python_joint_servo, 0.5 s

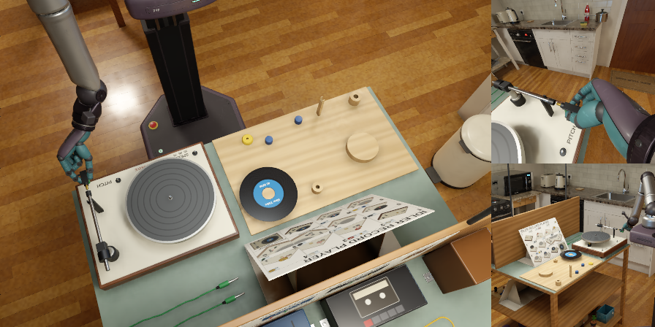R joints 53 63 12 106 4 -42 39, 498 -356 146, 64 6 -77, 12 -99 2, 2, tips 16 36 124, 16 61 126, 7 45 63, -10 42 56, -22 42 51. Torso joints 907. Base. Camera 1055 -77 1161, -40 13 -91, 33 94 0
arm.servo_j([0.930, 1.099, 0.210, 1.856, 0.073, -0.732, 0.675])
arm.gripper.move(0.002)
arm.move_thumb(0.016, 0.036, 0.124)
arm.move_index(0.016, 0.061, 0.126)
arm.move_middle(0.007, 0.045, 0.063)
arm.move_ring(-0.010, 0.042, 0.056)
arm.move_little(-0.022, 0.042, 0.051)
torso.move(0.907)
base.move(0.000, 0.000, 0.000)

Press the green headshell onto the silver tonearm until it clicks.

arm.servo_j([0.927, 1.099, 0.208, 1.850, 0.060, -0.731, 0.669])
arm.gripper.move(0.000)
arm.move_thumb(0.018, 0.053, 0.118)
arm.move_index(0.019, 0.044, 0.119)
arm.move_middle(0.006, 0.045, 0.063)
arm.move_ring(-0.011, 0.043, 0.056)
arm.move_little(-0.021, 0.041, 0.051)
